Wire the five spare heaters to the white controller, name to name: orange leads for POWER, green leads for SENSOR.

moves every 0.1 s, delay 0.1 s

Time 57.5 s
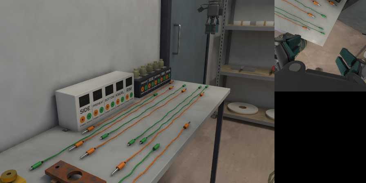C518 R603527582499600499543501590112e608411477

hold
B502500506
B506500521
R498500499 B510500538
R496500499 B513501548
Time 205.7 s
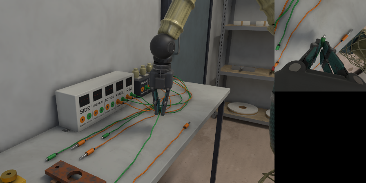C518 R522584455499600501598501481011e581430492

R518500563501482499500e526503555
R518500563501482500500e529506556
R518500562501482500500e532508556
R518500562502482500500e535511555
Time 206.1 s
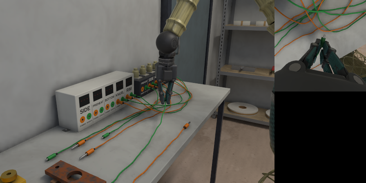C518 R529583483499600501600501508011e592432518

R518500563502481499500
R518499563501481499500
R518499563501482500500e545519549
R518499563501482500500e547522547
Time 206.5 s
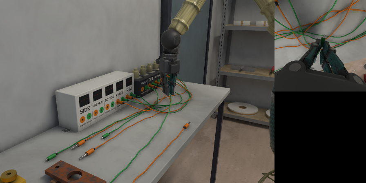C518 R536583510499600501593501536011e609438543

R518500563501482499500e548524543
R517500563501482499500e548525539
R517499563502482500500e548526534
R518499563502482500500e547526530
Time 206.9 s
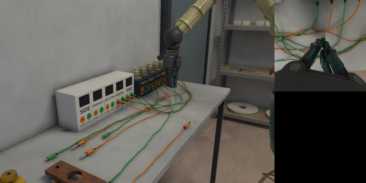C518 R543583538498600500580501560011e630449564

R518499562501482499500e544527526
R516500561501483499500e540527522
R512504554501485500500e528525517
R507509544502488500500e516521514
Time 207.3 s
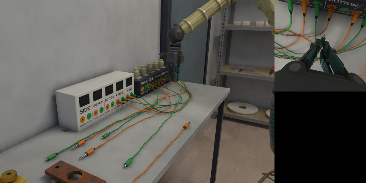C518 R549584564498600500562501579011e650462577

R497517530502493499500e497516510
R488522519e482512507
R484516513501500500500
R485506510
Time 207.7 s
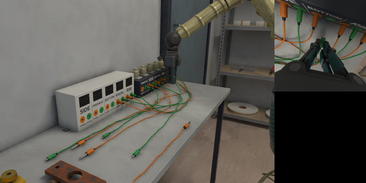C518 R547592576499600501554500584011e651470582

R490500507
R494499504
R497499501
R499499500
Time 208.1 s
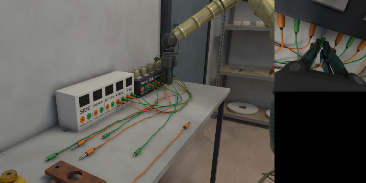C518 R543592579498600501555500584011e646471582

hold
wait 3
R499499501
R497498503
R496498503
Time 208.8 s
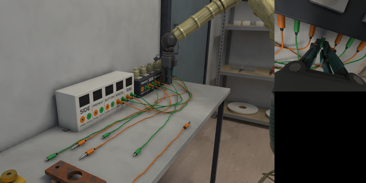C518 R543592579498600501555500584011e646471582

R496499503
R496499503
R496499503
R495500503e497504502
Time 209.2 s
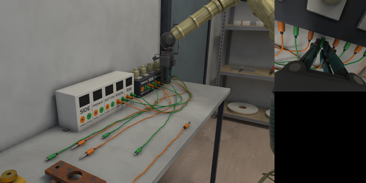C518 R541592581498600501555500584011e644472582

R495500503
R495499503
R494499503
R494499504
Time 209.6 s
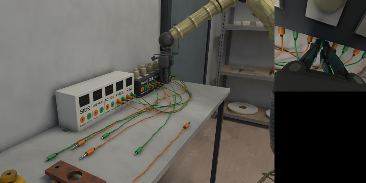C518 R539592582499600501554500584011e643473583

R494499504
R493499505
R494499504
R494499504
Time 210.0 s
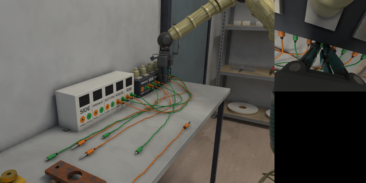C518 R538592583499600501554500584011e642473583

R493499505501500501500
R492499506
R491499506
R499501500500500500500
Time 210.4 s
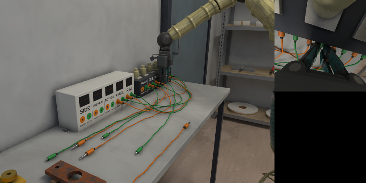C518 R538592583500600500554500584011e641473583

R499500500501500501500
hold
hold
hold
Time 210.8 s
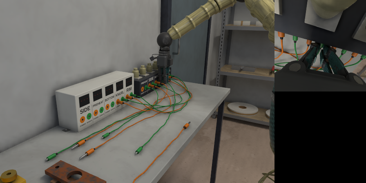C518 R538592583500600501554500584011e641472582

hold
hold
R499499500501500502500
R499500500
hold
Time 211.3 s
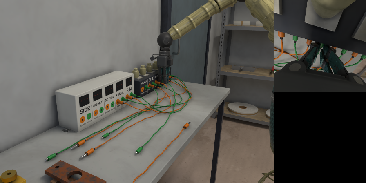C518 R538592583499600501555500584011e641472582

hold
R499500500500500500513
R498499500
hold
R500498499
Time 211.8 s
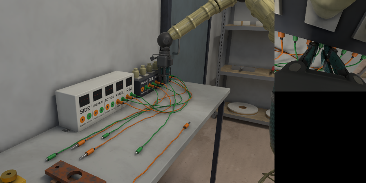C518 R538592583499600501555500584024e641472582

R501497499
R501495499500500500532
R503488497
R506481493e514493497
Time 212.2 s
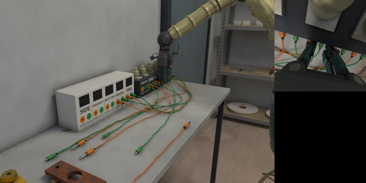C518 R538591583499600501555500584035e642472582

R506480484500503500500e512490495
R505486475500507500500e504486492
R501493462500513500500e493479487
R499497450500517500500e484474482
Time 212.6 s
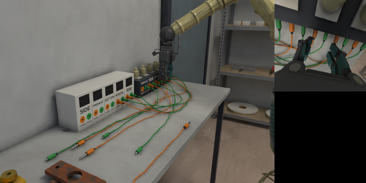C518 R540584577498600501559500581056e645467580

R499498443500520500500e477471477
R500499439500521500500e474470474
R500499438500522500500e471470471
R499499438499522500500e468470467
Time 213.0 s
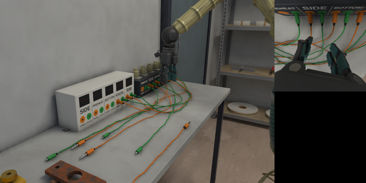C518 R541584553499600502579500561056e636454570

R499499438499522500500e467471463
R499499438499522500500e466472460
R499500438499522500500e465473456
R499499438499521501500e465475452
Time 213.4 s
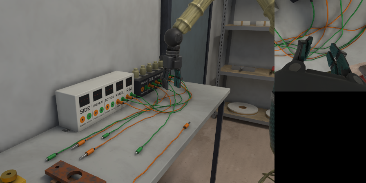C518 R542584526500600502595500531056e622441552

R499499438499521501500e467477450
R499499437499522500500e467479446
R499499437499522500500e469482443
R498499438499522500500e473484442
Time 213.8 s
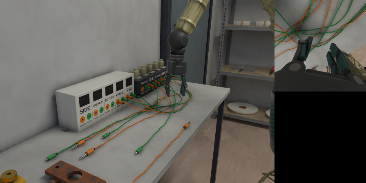C518 R543584499500600503600500499056e607430528

R499499438499522501500e476487442
R498500438499521501500e480490442
R498500440499520500500e483493445
R499501445499519500500e486495449
